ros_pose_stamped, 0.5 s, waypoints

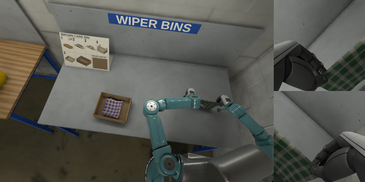R 574 -146 978, 11 0 -99, 99 -1 11, 0, tips 16 41 123, 20 55 125, 4 55 124. L 578 85 978, 11 0 -99, -99 2 -11, 0, tips 16 -42 123, 21 -56 125, 5 -57 124. Base. Camera 46 424 1978, 44 5 -90, 19 -98 5
right_pose: {position: {x: 0.5743, y: -0.1460, z: 0.9779}, orientation: {x: 0.711, y: 0.701, z: 0.037, w: 0.039}}
right_gripper: {position: 0.0000}
right_thumb: {thumb_x: 0.0157, thumb_y: 0.0411, thumb_z: 0.1235}
right_index: {index_x: 0.0203, index_y: 0.0551, index_z: 0.1248}
right_middle: {middle_x: 0.0039, middle_y: 0.0554, middle_z: 0.1243}
left_pose: {position: {x: 0.5781, y: 0.0853, z: 0.9780}, orientation: {x: -0.700, y: 0.712, z: -0.038, w: 0.039}}
left_gripper: {position: 0.0000}
left_thumb: {thumb_x: 0.0161, thumb_y: -0.0421, thumb_z: 0.1226}
left_index: {index_x: 0.0212, index_y: -0.0560, index_z: 0.1247}
left_middle: {middle_x: 0.0047, middle_y: -0.0572, middle_z: 0.1242}
base: {forward: 0.0000, left: 0.0000, turn_left: 0.000}

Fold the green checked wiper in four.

right_pose: {position: {x: 0.6227, y: -0.1422, z: 0.9759}, orientation: {x: 0.711, y: 0.698, z: 0.054, w: 0.057}}
right_thumb: {thumb_x: 0.0170, thumb_y: 0.0586, thumb_z: 0.1164}
right_index: {index_x: 0.0198, index_y: 0.0429, index_z: 0.1198}
right_middle: {middle_x: 0.0044, middle_y: 0.0500, middle_z: 0.1217}
left_pose: {position: {x: 0.6259, y: 0.0890, z: 0.9758}, orientation: {x: -0.699, y: 0.711, z: -0.056, w: 0.056}}
left_gripper: {position: 0.0002}
left_thumb: {thumb_x: 0.0172, thumb_y: -0.0565, thumb_z: 0.1161}
left_index: {index_x: 0.0203, index_y: -0.0452, index_z: 0.1205}
left_middle: {middle_x: 0.0047, middle_y: -0.0525, middle_z: 0.1221}
base: {forward: 0.0000, left: -0.0004, turn_left: 0.000}
